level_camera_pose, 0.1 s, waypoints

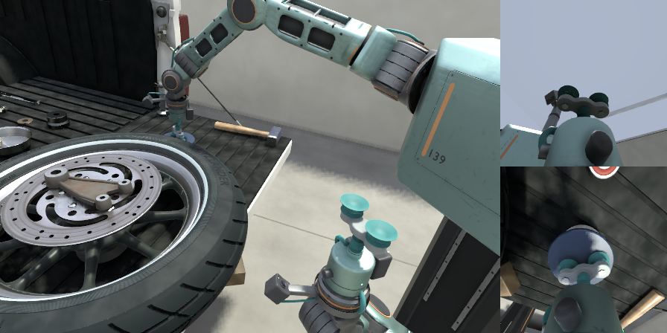R -186 515 968, 0 100 0, -42 0 91, 40. L 149 227 282, 0 -100 1, 33 -1 -94, 40. Camera 592, 5 53 85, 100 -9 0
R453629492500600500458500591040 L537557321500400501533499406040

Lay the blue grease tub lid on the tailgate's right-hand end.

R454631492499600500458500591040 L537557320500400501533499406040
